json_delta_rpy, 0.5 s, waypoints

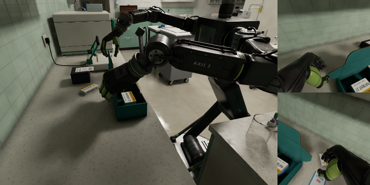R 613 -48 207, 0 35 -94, 96 26 10, 31, tips 15 23 125, 21 70 126, 4 69 126, -12 69 122, -28 72 109. L 582 344 197, 7 -52 -85, -99 -15 1, 26, tips 15 -26 124, 21 -67 125, 4 -67 125, -12 -68 121, -27 -70 109. Base. Camera 556 830 464, -10 -86 -50, -99 11 0

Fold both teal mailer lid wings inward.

{"right": {"position": {"x": 18.1, "y": 55.8, "z": -6.3}, "rotation": {"roll": 10.7, "pitch": 8.4, "yaw": -5.4}, "grip": 0.27, "thumb": {"thumb_x": 0.1, "thumb_y": 3.6, "thumb_z": 0.0}, "index": {"index_x": 0.0, "index_y": -1.6, "index_z": 0.0}, "middle": {"middle_x": 0.0, "middle_y": -0.6, "middle_z": -1.0}, "ring": {"ring_x": 0.0, "ring_y": -0.3, "ring_z": 0.0}, "little": {"little_x": 0.1, "little_y": -1.5, "little_z": 0.0}}, "left": {"position": {"x": -0.3, "y": -0.2, "z": 0.9}, "rotation": {"roll": 0.3, "pitch": 0.2, "yaw": -0.1}, "thumb": {"thumb_x": 0.1, "thumb_y": 0.3, "thumb_z": 0.1}, "index": {"index_x": 0.0, "index_y": -0.5, "index_z": 0.1}, "middle": {"middle_x": 0.0, "middle_y": 0.5, "middle_z": -0.5}, "ring": {"ring_x": 0.0, "ring_y": -0.5, "ring_z": 0.0}, "little": {"little_x": -0.1, "little_y": 0.2, "little_z": 0.0}}, "base": {"forward": 0.4, "left": 0.0, "turn_left": 0.0}}
